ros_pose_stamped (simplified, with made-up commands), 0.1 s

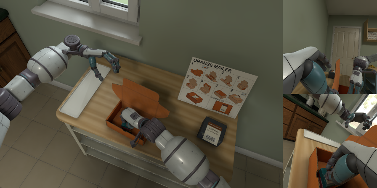R 643 21 892, 15 22 -96, 54 80 26, 4, tips 22 47 153, 30 71 155, 6 72 154. L 782 180 1068, -48 -68 -55, -40 73 -56, 72, tips 22 -12 153, 30 -104 154, 6 -104 154. Base. Camera 224 -156 1823, 55 15 -82, 34 -94 6
right_pose: {position: {x: 0.6434, y: 0.0210, z: 0.8922}, orientation: {x: 0.288, y: 0.948, z: 0.128, w: 0.038}}
right_gripper: {position: 0.0036}
right_thumb: {thumb_x: 0.0216, thumb_y: 0.0473, thumb_z: 0.1528}
right_index: {index_x: 0.0300, index_y: 0.0710, index_z: 0.1548}
right_middle: {middle_x: 0.0061, middle_y: 0.0716, middle_z: 0.1541}
left_pose: {position: {x: 0.7818, y: 0.1799, z: 1.0678}, orientation: {x: 0.102, y: -0.875, z: 0.355, w: 0.313}}
left_gripper: {position: 0.0720}
left_thumb: {thumb_x: 0.0215, thumb_y: -0.0116, thumb_z: 0.1530}
left_index: {index_x: 0.0299, index_y: -0.1041, index_z: 0.1544}
left_middle: {middle_x: 0.0057, middle_y: -0.1039, middle_z: 0.1544}
base: {forward: 0.0000, left: 0.0000, turn_left: 0.000}

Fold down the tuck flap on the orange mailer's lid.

right_pose: {position: {x: 0.6437, y: 0.0190, z: 0.8803}, orientation: {x: 0.289, y: 0.948, z: 0.125, w: 0.037}}
right_gripper: {position: 0.0231}
right_thumb: {thumb_x: 0.0196, thumb_y: 0.0273, thumb_z: 0.1558}
right_index: {index_x: 0.0300, index_y: 0.0715, index_z: 0.1541}
right_middle: {middle_x: 0.0061, middle_y: 0.0717, middle_z: 0.1542}
left_pose: {position: {x: 0.7828, y: 0.1759, z: 1.0668}, orientation: {x: 0.102, y: -0.875, z: 0.354, w: 0.313}}
left_gripper: {position: 0.0710}
left_thumb: {thumb_x: 0.0215, thumb_y: -0.0126, thumb_z: 0.1530}
left_index: {index_x: 0.0299, index_y: -0.1031, index_z: 0.1544}
left_middle: {middle_x: 0.0057, middle_y: -0.1029, middle_z: 0.1544}
base: {forward: -0.0001, left: 0.0000, turn_left: 0.000}
